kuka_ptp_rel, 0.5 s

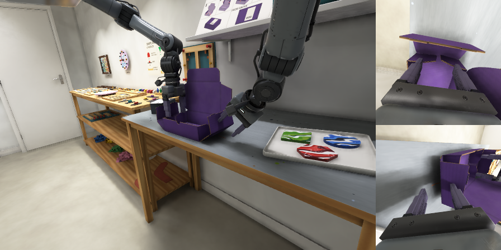R joints 50 55 -102 86 -18 21 109, 398 -211 861, 9 72 -69, -15 70 70, 58. L joints 71 18 -116 89 -58 -17 72, 392 84 872, 0 0 -100, 100 3 0, 76. Torso joints 664. Base. Camera -108 -612 1083, 60 74 -31, 76 -65 -9

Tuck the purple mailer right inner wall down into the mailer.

R: PTP_REL {A1 -0.18, A2 -3.88, A3 2.04, A4 5.96, A5 -1.95, A6 -11.71, A7 3.41}
R: GRIP(55.1)
L: GRIP(76.0)
